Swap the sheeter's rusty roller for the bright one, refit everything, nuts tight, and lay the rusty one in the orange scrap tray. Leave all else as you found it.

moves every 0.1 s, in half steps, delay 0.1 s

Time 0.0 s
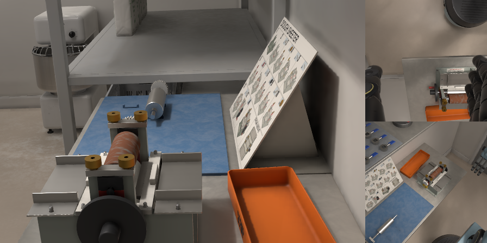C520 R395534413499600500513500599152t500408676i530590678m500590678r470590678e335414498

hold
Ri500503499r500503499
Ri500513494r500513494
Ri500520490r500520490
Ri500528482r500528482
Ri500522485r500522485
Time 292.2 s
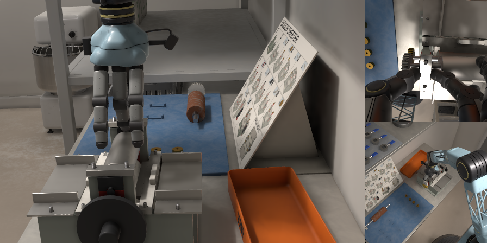C520 R470581480500600500495500400014t500479676i530595676m500516678r470596676e399431523

hold
Rt500499499m500500499
Rt500499499i500502499m500501499r500502499
Rt500495500i500506498m500505500r500505497
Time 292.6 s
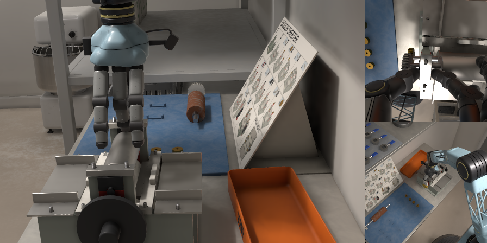C520 R470581480500600500495500400018t500477676i530595676m500518678r470596676e399431523

Rt500494500i500517491m500508500r500517490
Ri500520489m500506500r500519489
Ri500519488r500519488
Rt500496501i500514490m500504501r500514490
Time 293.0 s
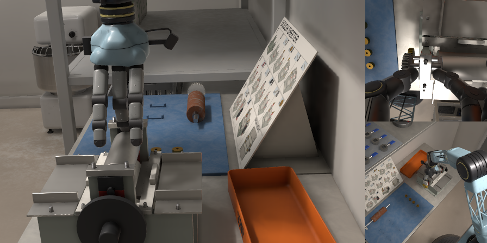C520 R470580480500600500495500400025t500474675i530612667m500522677r470612667e399431523

Rt500495501i500509493m500504501r500509492
Ri500506495m500505501r500506495
Rt500495502
Rt500497501m500504501
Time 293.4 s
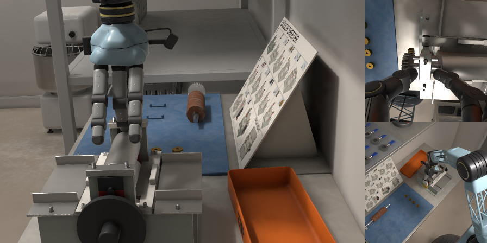C520 R470580480500600500495500400026t500473675i530624658m500523677r470621660e399431523

R498498501t500501500m500498499
R498486501t500506498i500497502m500489497r500498502
R500468503m500491497
R501450507t500501500i500499500m500499500r500499501
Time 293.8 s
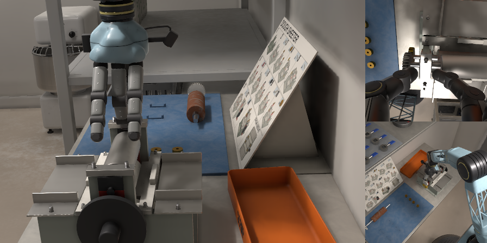C520 R470579480500600500495500400020t500475675i530622659m500518676r470623658e398430523

R506442526t500495501i500503498m500510502r500502498
R511446558t500493502i500504497m500513503
R519456590
R522472613r500503497
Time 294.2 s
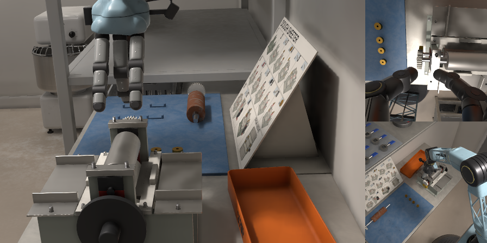C520 R471567488500600500495500400029t500472675i530625657m500525677r470622659e392425528

R524492622
R525508624
R524534616
R521564603
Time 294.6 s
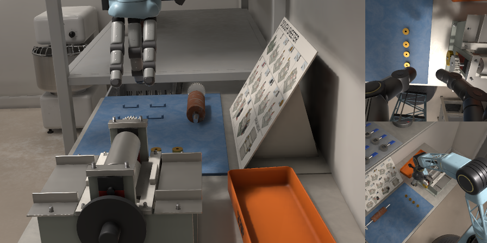C520 R476566513500600500495500400034t500470676i530625657m500528678r470622659e391423540

R517592581
R511610555e564544510
R505614532e566550499
R503610516
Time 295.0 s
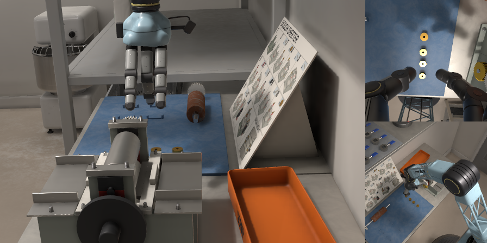C520 R479586529499600499495499400034t500470676i530625657m500528678r470622659e401430546

R502596506
R500580500
R500560497
R499540498
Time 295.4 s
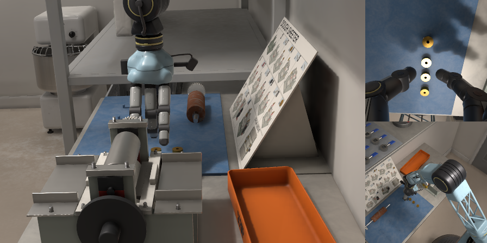C520 R479605530499600500496500400034t500470676i530625657m500528678r470622659e413441545

R499524498
hold
hold
hold
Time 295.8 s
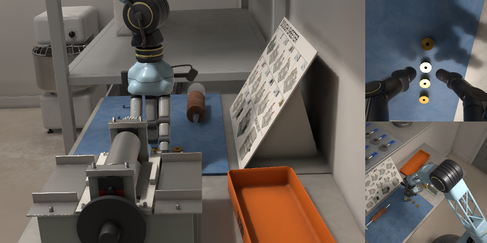C520 R479610530500600500495500400034t500470676i530625657m500528678r470622659e417444545

hold
R500510500
R498520501
R498530501
R500532500
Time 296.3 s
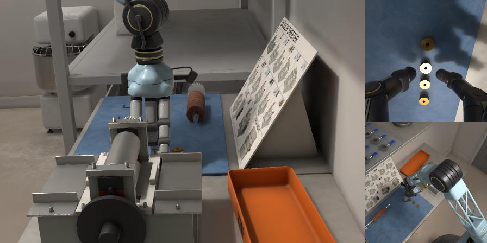C520 R479612530500600500495500400034t500470676i530625657m500528678r470622659e418445544

R500526500
R498516501
hold
R500500500
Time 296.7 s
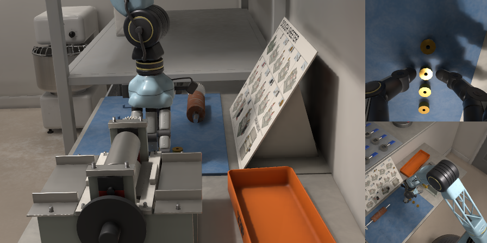C520 R479617530500600500495500400034t500470676i530625657m500528678r470622659e421449544

Rt500501500m500499500r500502498
Rt500505500m500496500
hold
Rm500496500
Rt500505500m500496500
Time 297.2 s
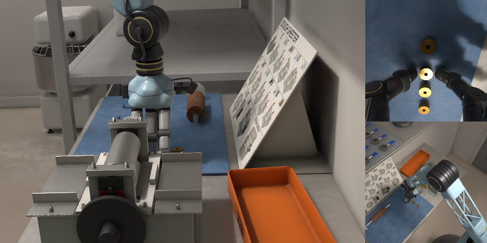C520 R479617530500600500495500400029t500473676i530625657m500525678r470622660e421449544

Rt500505500m500496500
Rm500496500
Rt500505500m500496500
Rt500503499i500499501m500495498
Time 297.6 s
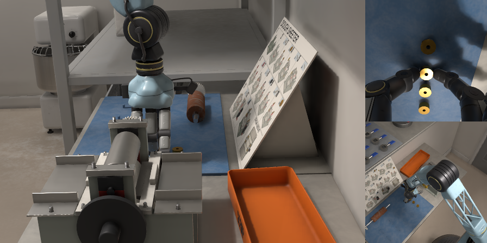C520 R479617530500600500495500400021t500477676i530625657m500522678r470621660e421449544

Rt500510496i500496503m500484494r500499500
Rt500516493i500492506m500474489r500496503
Rt500518492i500492506m500472487r500493506
Rt500518493i500492506r500494504
